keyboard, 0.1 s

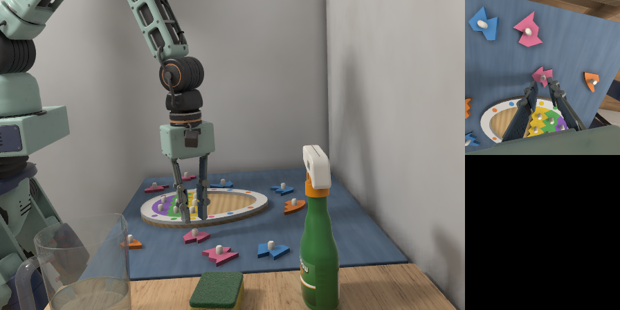R -101 313 923, 0 100 1, -89 0 -45, 25. Base. Camera 373, -1 21 98, 100 6 0

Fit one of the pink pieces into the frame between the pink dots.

-
